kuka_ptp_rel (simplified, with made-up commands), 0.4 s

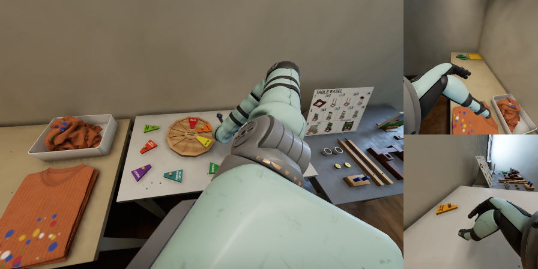R joints 28 93 -88 121 60 -110 -101, 205 -590 72, 48 -55 -68, -75 -66 1, 20, tips 13 17 105, 13 62 105, 5 37 62. L joints 92 88 -44 123 -139 103 -83, 464 239 559, 59 -52 -61, -63 -77 5, 81, tips 13 10 103, 18 -89 104, 3 -89 105. Torso joints 328. Base. Head -54 50. Camera 61 -63 632, 34 -52 -78, -81 -58 4

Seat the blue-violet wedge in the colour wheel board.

R: PTP_REL {A1 -12.92, A2 8.78, A3 -9.34, A4 -2.45, A5 -49.41, A6 23.27, A7 -2.61}
R: GRIP(20.1)
L: PTP_REL {A1 -0.02, A2 -0.09, A3 -0.06, A4 -0.06, A5 -0.07, A6 -0.02, A7 0.00}
